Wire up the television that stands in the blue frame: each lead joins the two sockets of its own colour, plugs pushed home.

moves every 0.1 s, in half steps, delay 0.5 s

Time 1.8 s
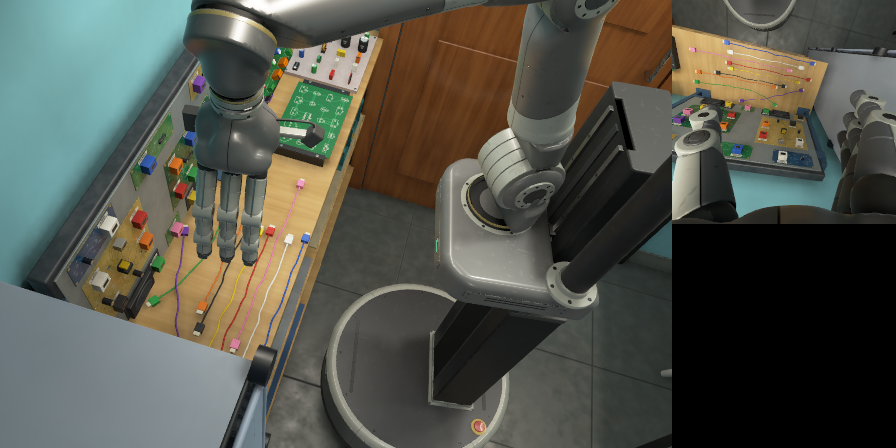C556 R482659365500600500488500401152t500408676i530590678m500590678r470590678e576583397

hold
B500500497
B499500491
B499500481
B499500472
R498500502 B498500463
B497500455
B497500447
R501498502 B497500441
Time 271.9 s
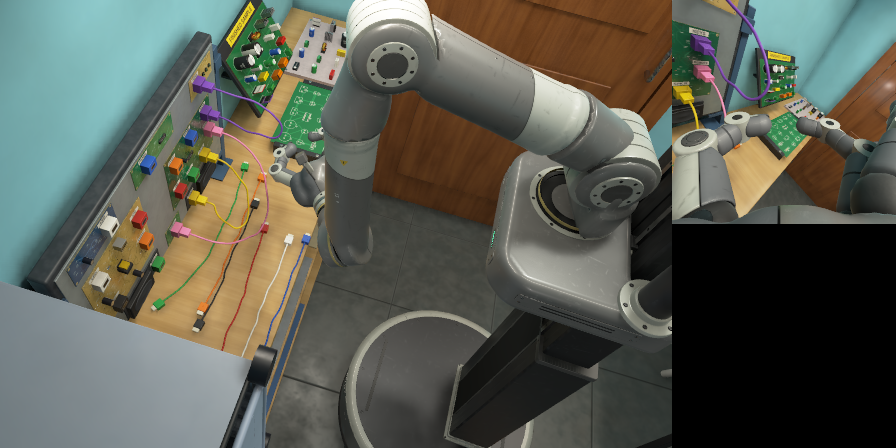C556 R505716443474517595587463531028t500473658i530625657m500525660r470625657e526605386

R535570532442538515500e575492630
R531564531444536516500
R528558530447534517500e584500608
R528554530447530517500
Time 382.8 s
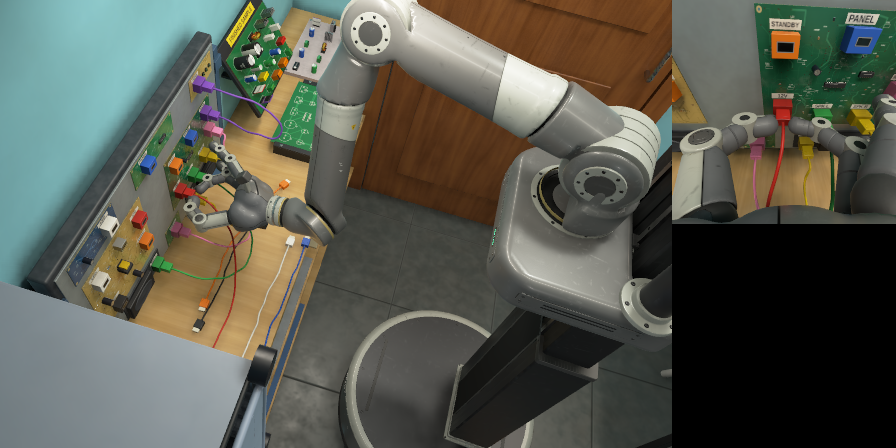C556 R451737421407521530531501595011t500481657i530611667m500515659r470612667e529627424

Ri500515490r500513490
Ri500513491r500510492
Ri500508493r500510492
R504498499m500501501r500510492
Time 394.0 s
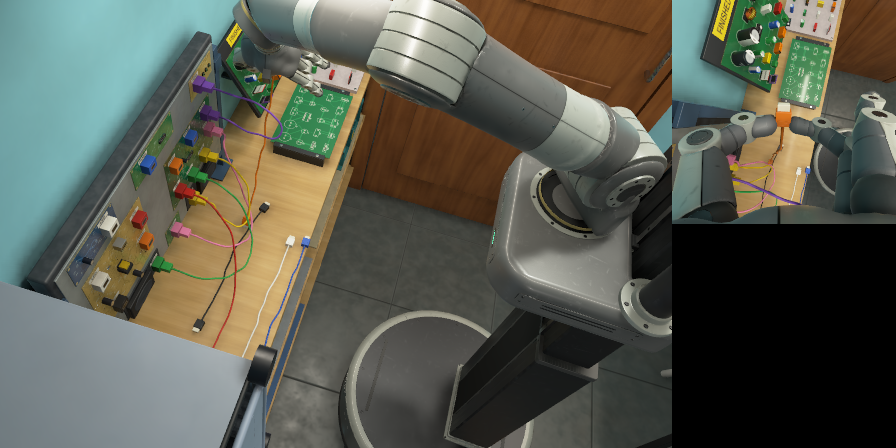C556 R488700478504585552600500491013t500479657i530601675m500516660r470595676e532594369

R521478482516474503500
R518482479511474502500
R514484469510474503500
R510486458510474503500
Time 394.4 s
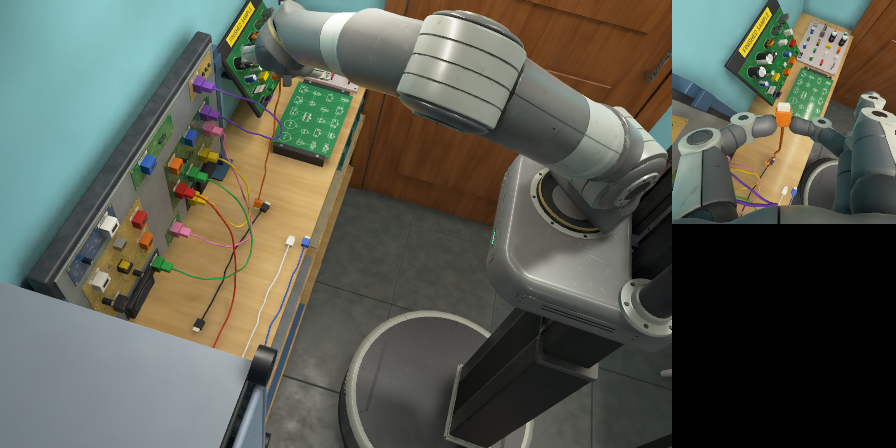C556 R492690475490572569599501514013t500479657i530601675m500516660r470595676e539589355

R506488447508474504500
R501490438506472504500
R494492432505472502500
R490494427503472503500e543476482
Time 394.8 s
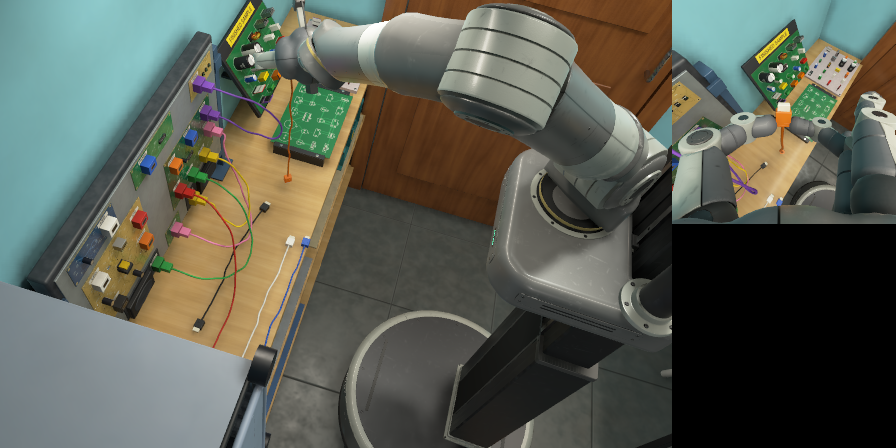C556 R495685472476564573595500531013t500479657i530601675m500516660r470595676e547582349

R484496421501470502500e542474491
R478500416500468500500e540472498
R471500408500466500500e539474501
R465500398500464500500e540476500
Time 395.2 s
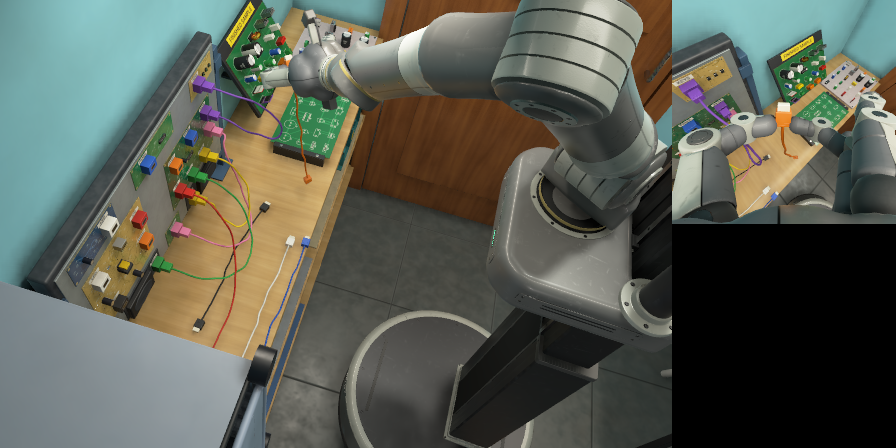C556 R496682460459559569586500551013t500479657i530601675m500516660r470595676e556575346

R461500388500462500500e538480499
R458500385498462501500e532484499
R459500389498466501500
R460500395498470501500
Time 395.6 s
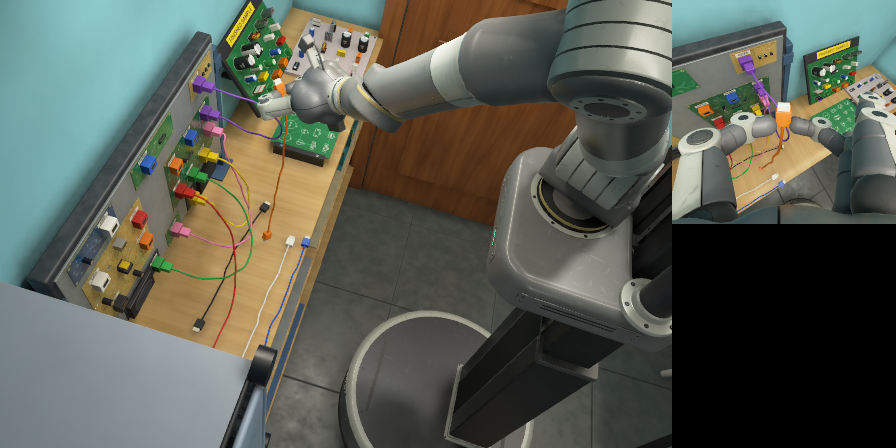C556 R492681439441557557570500572013t500479657i530601675m500516660r470595676e566569343

R461502399498472501500
R463502405500474500500e509502488
R464506407501476502500e503510478
R463510405499478503500e496516476
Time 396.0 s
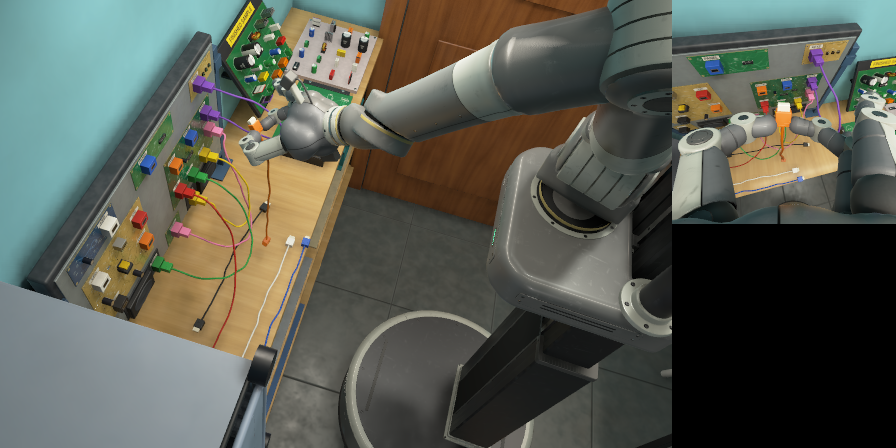C556 R484681417429557541550500587013t500479657i530601675m500516660r470595676e574565342

R465514411499480504500e490520474
R467518421500480506500e486526473
R470522436500484506500
R473522456500490506500
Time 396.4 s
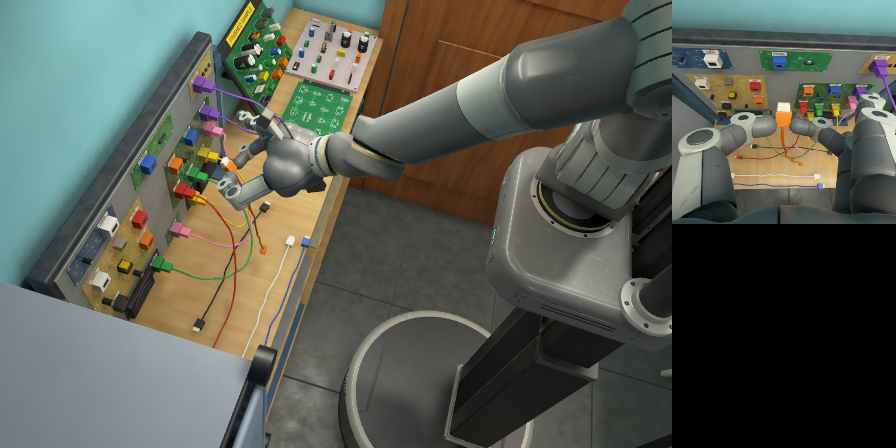C556 R474682391421557523528500596013t500479657i530601675m500516660r470595676e577564340

R482526485501496508500
R486534509502502510500
R491544529501508515500
R494554543502514516500e452592443
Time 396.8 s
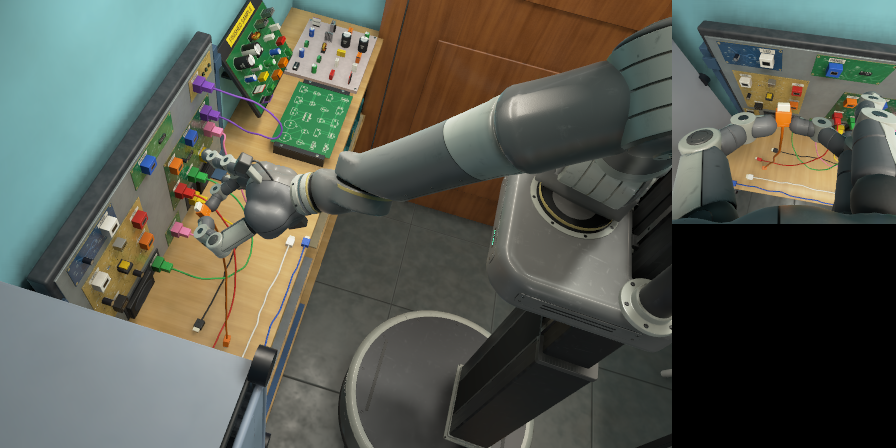C556 R466686372417554511513500599013t500479657i530601675m500516660r470595676e576569333

R495558555502520518500
R494556560506522521500
R492552565506522523500
R485546569506524523500
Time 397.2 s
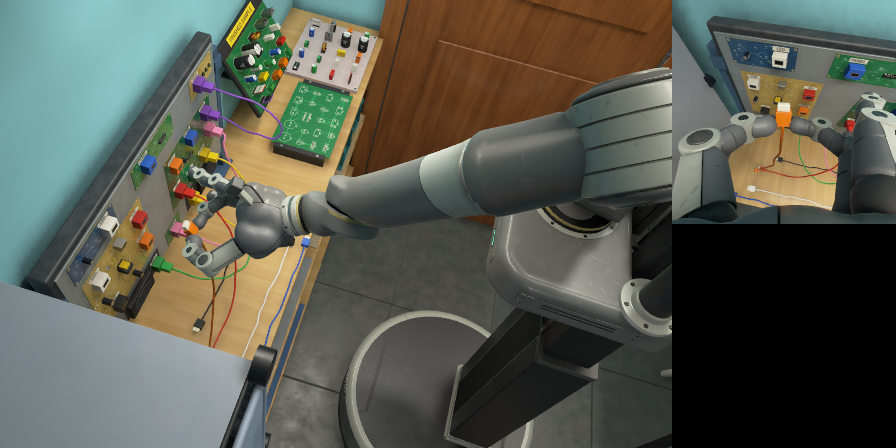C556 R462691369414549510511500599013t500479657i530601675m500516660r470595676e570578326

R475542584511528526500e453612494
R469540595512532527500e450618508
R464536598514532527500
R465532591515532524500
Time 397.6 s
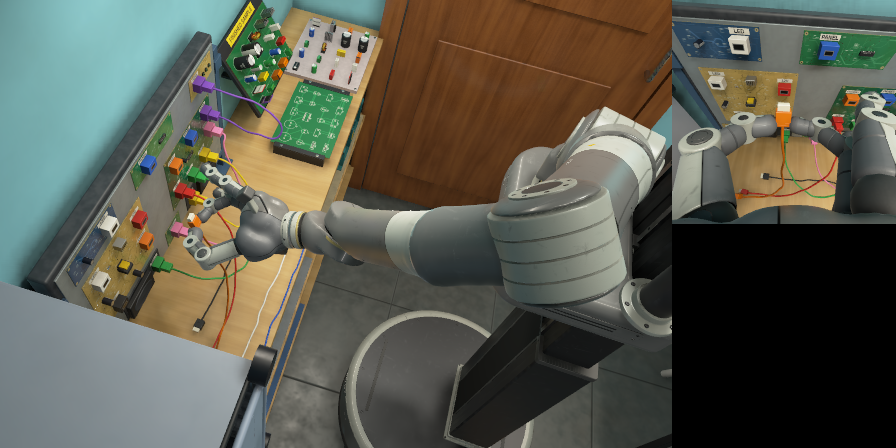C556 R460703380410537523525500597013t500479657i530601675m500516660r470595676e559600315

R473524572511526519500
R481516547507516512500
R489506523504508505500
R496500508
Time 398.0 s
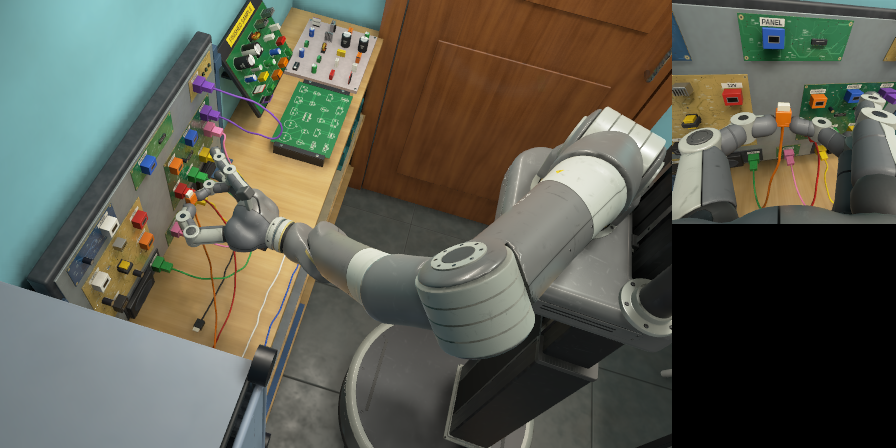C556 R454713402412514546547500588013t500479657i530601675m500516660r470595676e548626313

hold
R499498498500500500500
hold
R500500500
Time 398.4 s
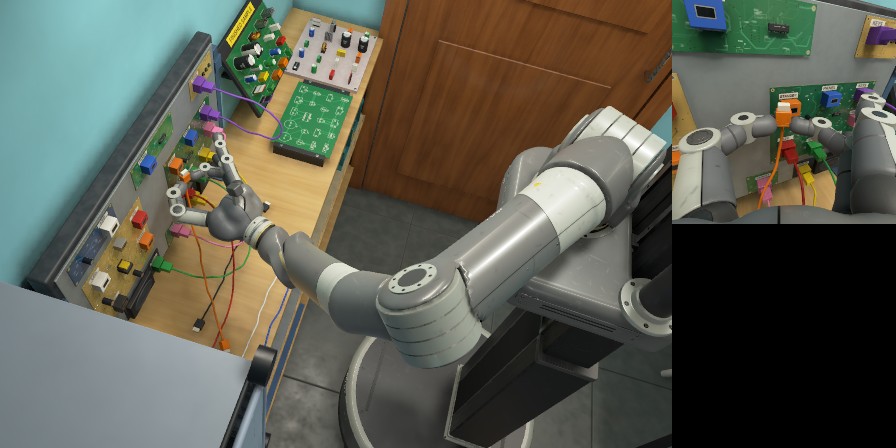C556 R449718416420499560560500580013t500479657i530601675m500516660r470595676e542646317

hold
hold
R492500507
R485500512501500502500t500504498i500507496m500494497r500499500
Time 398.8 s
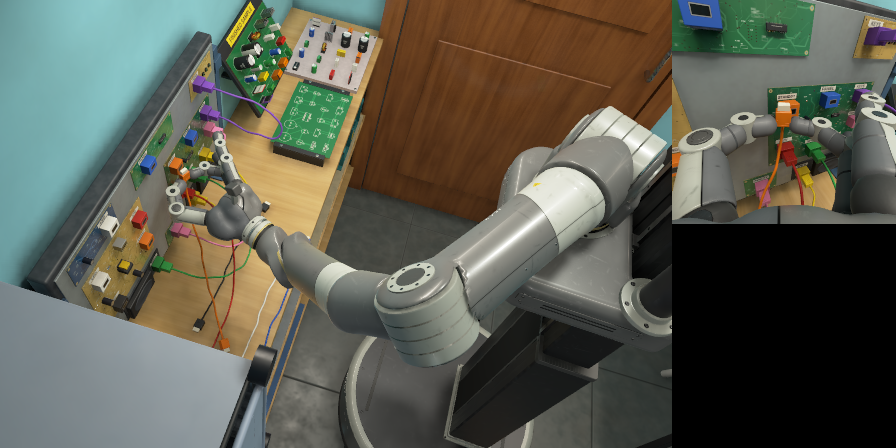C556 R449718416421499561561500579013t500479657i530601675m500516660r470595676e541647318

R483500513t500503499m500495498
R485500512i500507495r500501499
R489500510i500505496m500496498r500503499
R485500512i500505497r500505498
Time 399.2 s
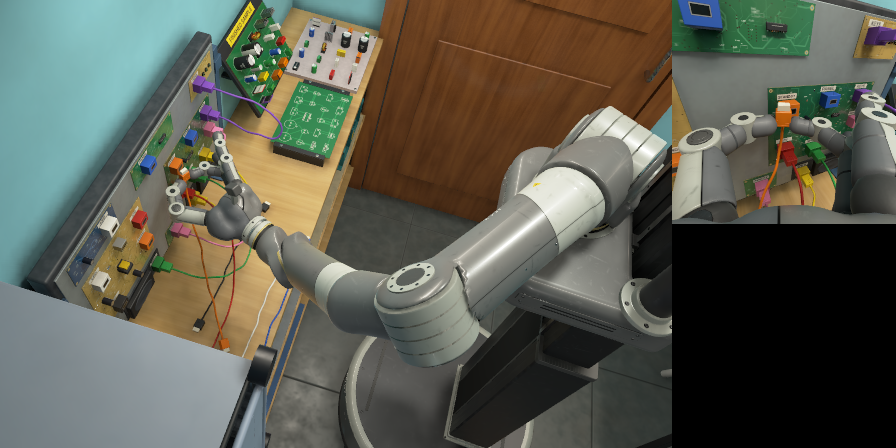C556 R449718417421499561561500579013t500479657i530601675m500516660r470595676e541647318

Rt500502500r500505498
R493500505i500507495m500496500r500504498
R507498495i500506496m500497501r500504498
R519498487r500503498
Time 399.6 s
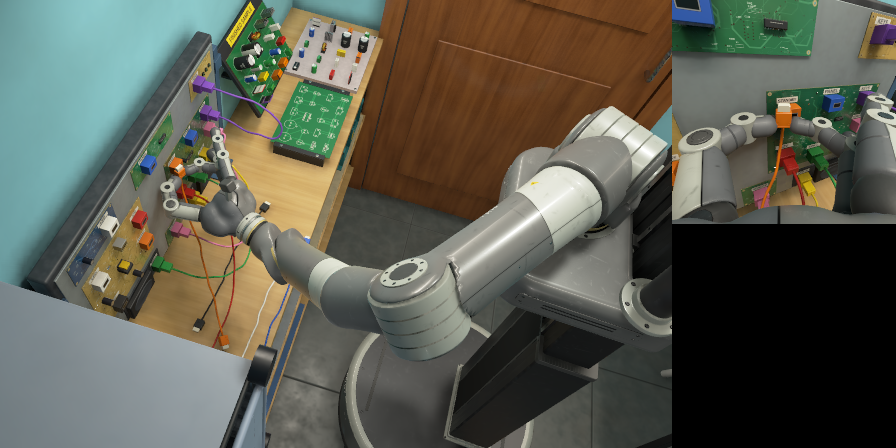C556 R446718419421498561561500579013t500480657i530605672m500516660r470595676e540648320

R517498489i500505496m500496499r500503498
R509498495
Ri500502498r500502499
hold
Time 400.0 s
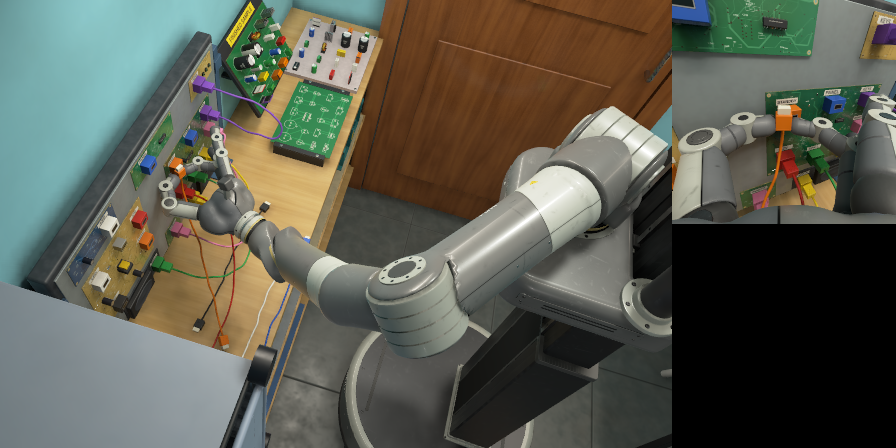C556 R445718419421498561561500579014t500479657i530607671m500516659r470600674e539649321

R500500500499500498500t500503498i500506496m500495498
R503504501491498488500t500505497i500504497m500493497r500497502
R504510505483496476500i500502498m500492497r500494503
R505514507476496470500i500499501r500494503
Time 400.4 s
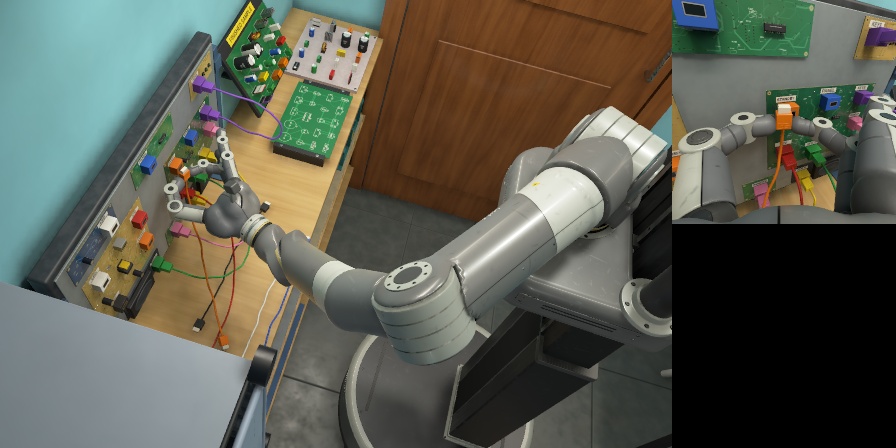C556 R448718418421498561561500579014t500479658i530608670m500517660r470603672e541648319

R505516507475496467500i500495503r500495502
R506516504474496465500i500493504r500496502
R506514504476496464500i500496503r500496502
R504512505476494464500i500496502
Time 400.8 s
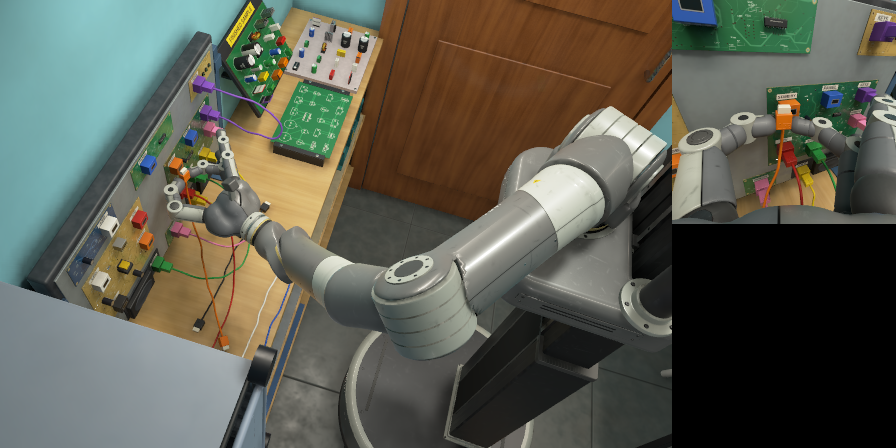C556 R448719418420506560560500580013t500479657i530610669m500516660r470603672e540645319

R504514505477494466500
R504512505478494468500i500502499
R501510504478496470500
R495508504487498481500
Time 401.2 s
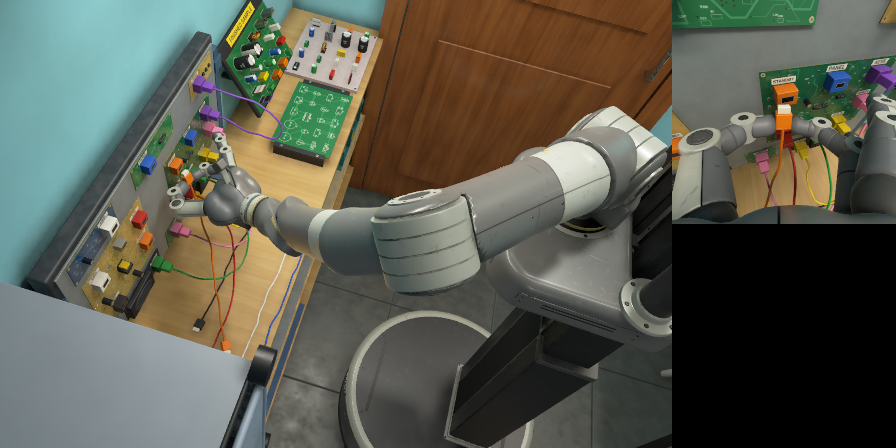C556 R449723419424536554558500582013t500480657i530605672m500516660r470597675e536624328

R491506503495498493500
R482502504
R479496506
R485492505
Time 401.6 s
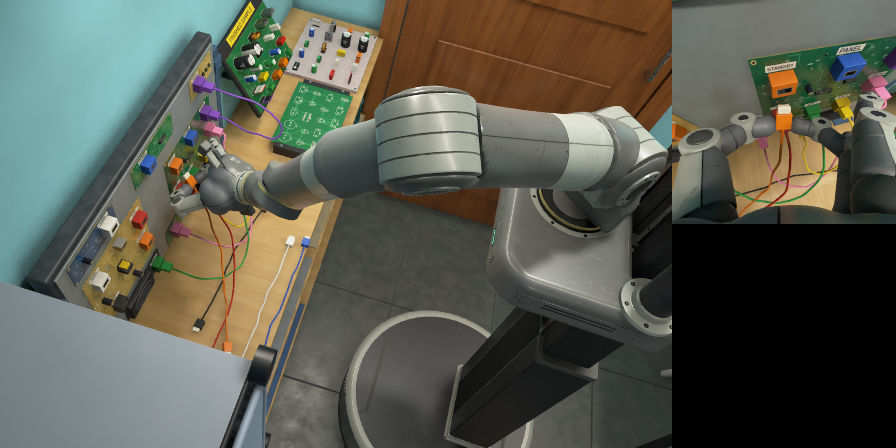C556 R450726419432559545555500584013t500480657i530599676m500516660r470595676e533604346

R494490502
R503490497500498500500
R511492496500496500500
R511490496
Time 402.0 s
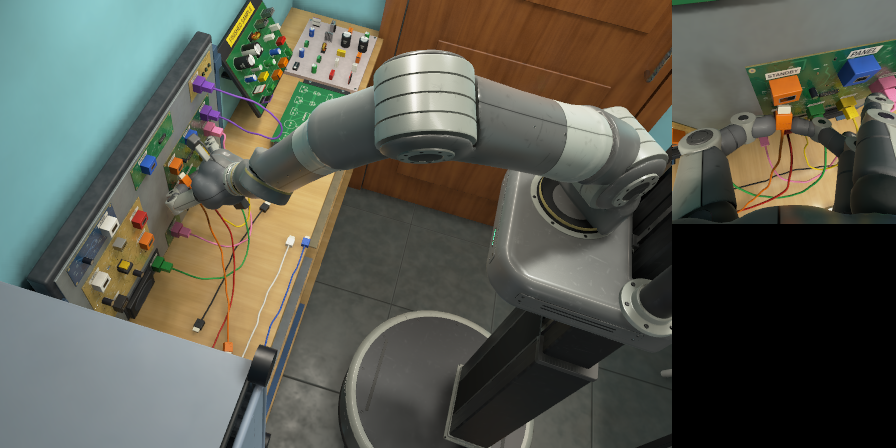C556 R447728420437567540554500584013t500480657i530606672m500516660r470595676e532600354

R509490497500496500500
R508488497500496500500
R506488500
R501488502500496500500e506490504
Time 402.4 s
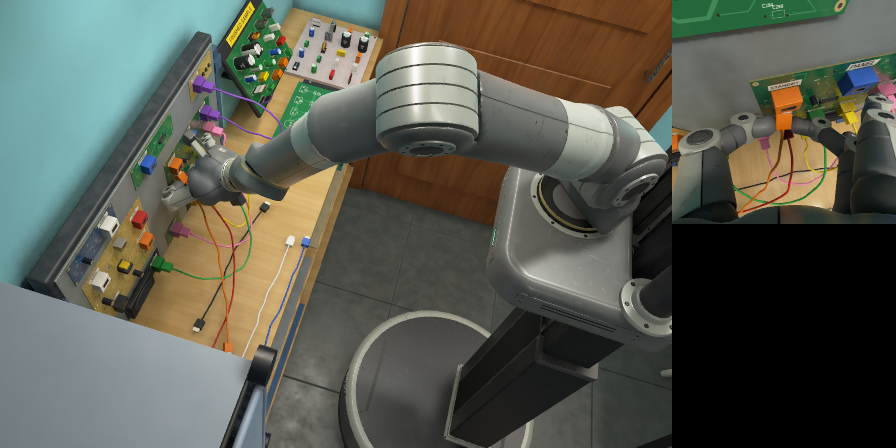C556 R447726420437567539553500585013t500480657i530606672m500516660r470595676e533599355

R498488501
R499488503500496500500
R501490502501496502500
R501494502507496512500
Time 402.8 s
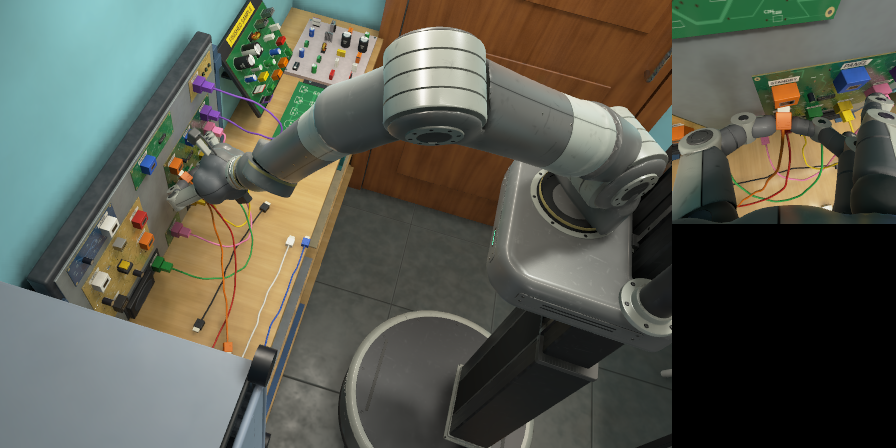C556 R449724420436567538551500586013t500480657i530606672m500516661r470595676e534596356

R500498500513498525500
R500500500516498532500
R500498500516496532500
R499498503516496532500e483570459
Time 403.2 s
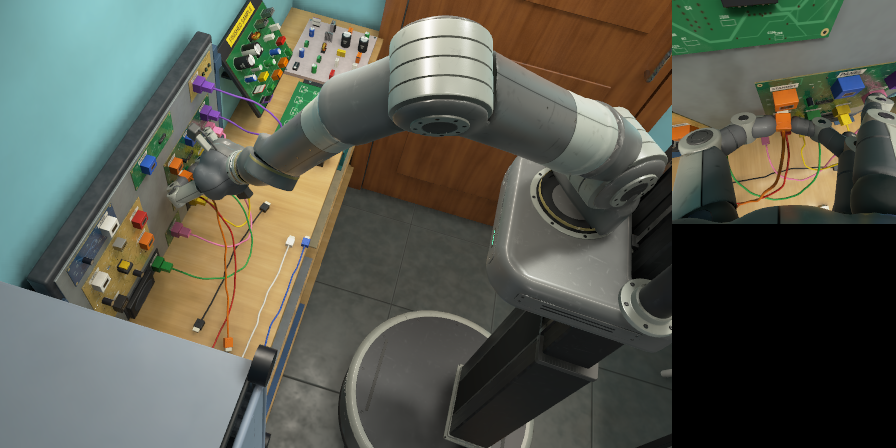C556 R448721420435567536548500588013t500480657i530606672m500516661r470595676e535593358

R501500504516496532500
R500500500516496532500
R500500500515498531500
R508502499509498520500
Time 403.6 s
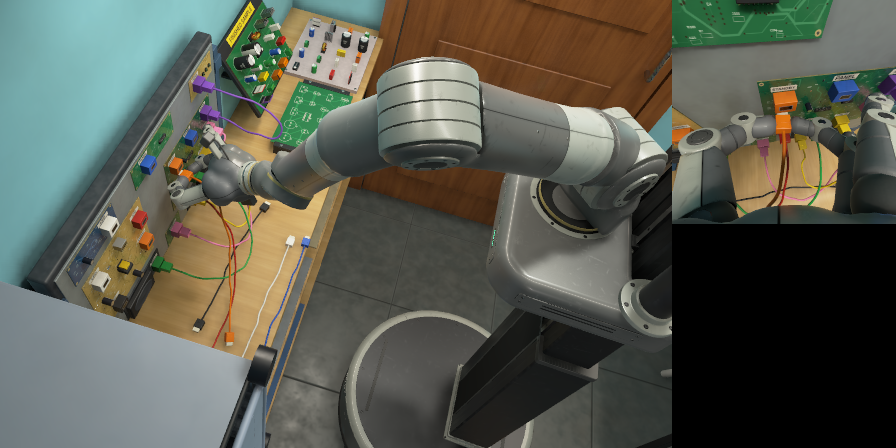C556 R448720420423550540546500589013t500480657i530606672m500516661r470595676e533600352

R514504497
R510504498
hold
hold
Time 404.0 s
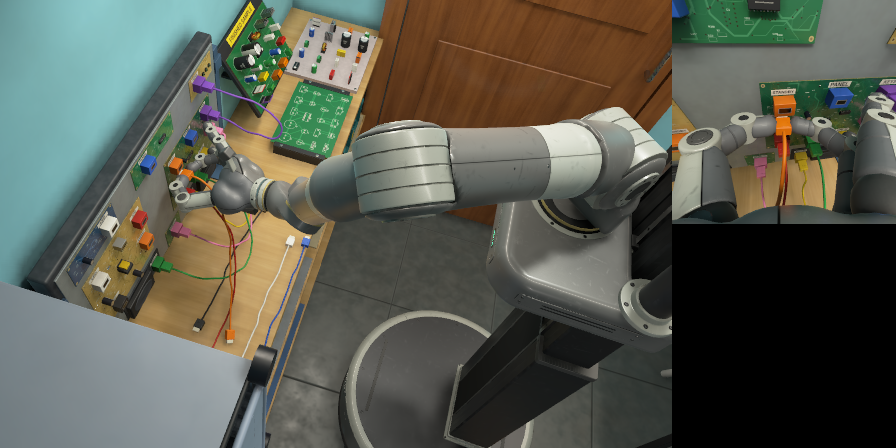C556 R448719421413526542543500590013t500480657i530606672m500516661r470595676e529616345

hold
R506496500501498502500
R513490500500492500500t500509496i500505497m500484491r500505498e501500497
R511486502500486500500t500516491m500473482r500506497e497494510
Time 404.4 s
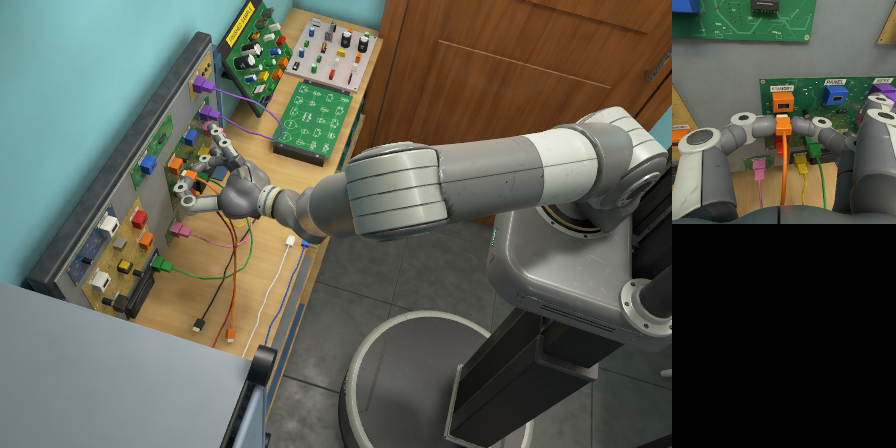C556 R450720420411519542543500590013t500480657i530606672m500516661r470595676e528622343

R508482504500484500500t500520488m500468476r500503498e494492519
R504488505500488500500t500520488i500500499r500499500
Rt500521487i500499501m500468477r500497501
R500500500i500496502r500497502
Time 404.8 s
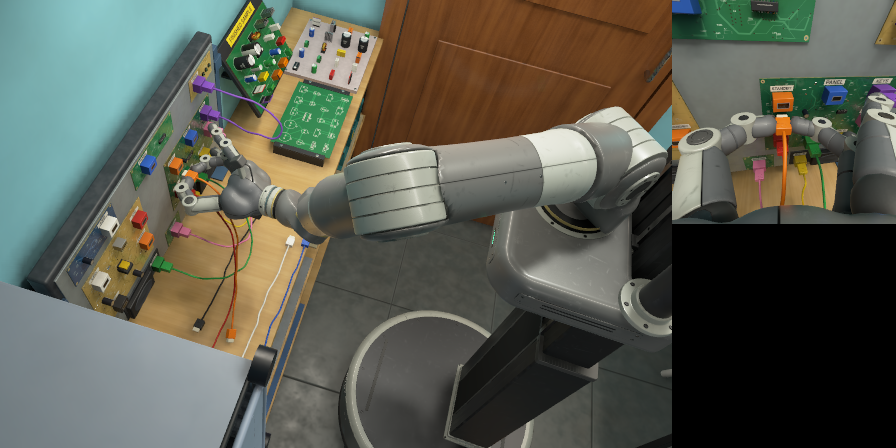C556 R451720420411519541541500591013t500480657i530606672m500516661r470595676e528623343

Rt500521488i500494504
Ri500496503r500498501
Ri500496502
Ri500499500
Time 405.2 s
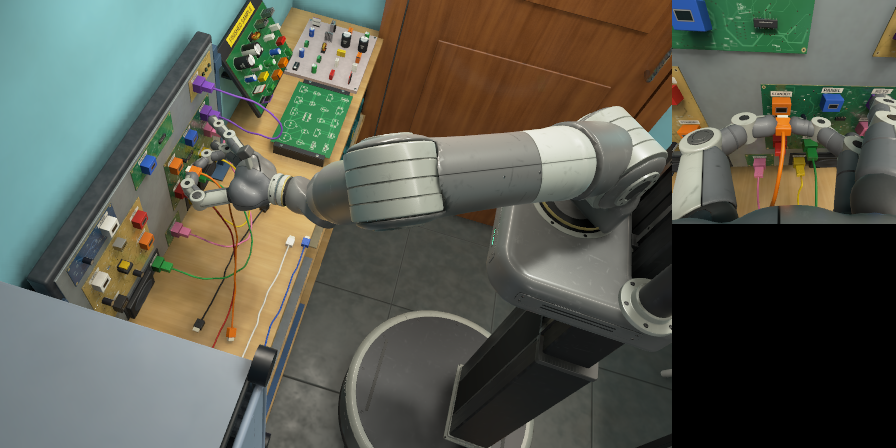C556 R452717421407519532533500595011t500481657i530609669m500515660r470598674e528621345

Ri500501499
R498500501i500498501
R494500500501498502500
R490498502503498503500
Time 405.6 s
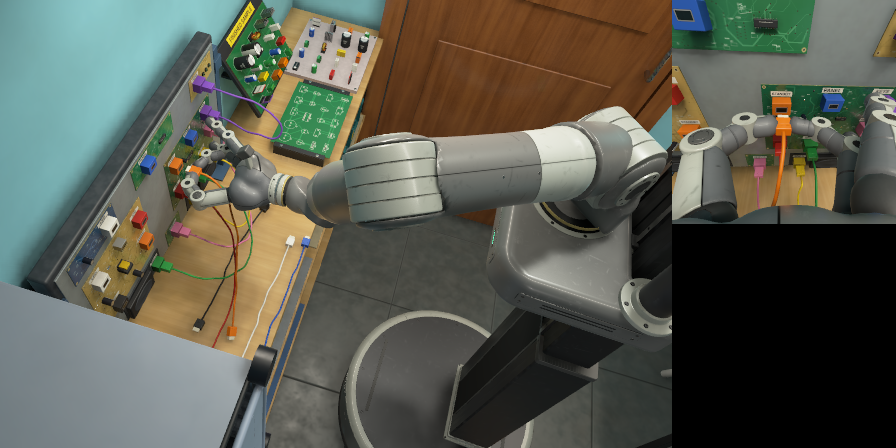C556 R452717421407519532532500595011t500481657i530605672m500515660r470596676e527621345

R488498502
R491500503501500502500
R492500503
R492500503
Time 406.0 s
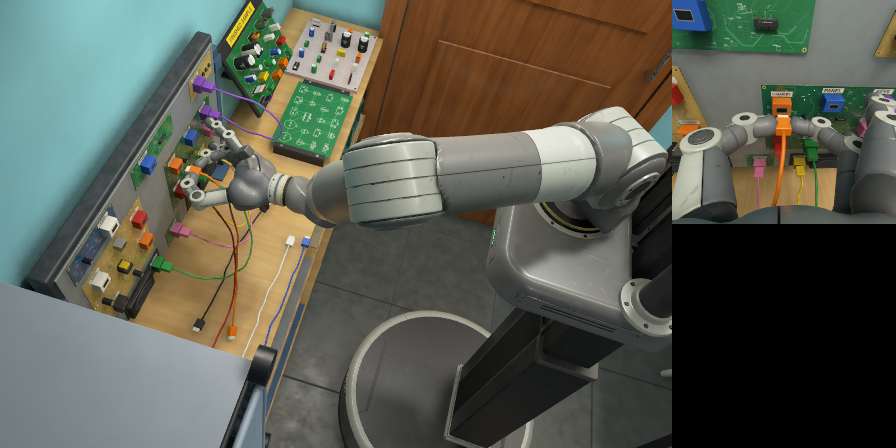C556 R452717420407519532532500595011t500481657i530603673m500515660r470595676e527621345

R491500503
R489500504
R486500503
R484500504
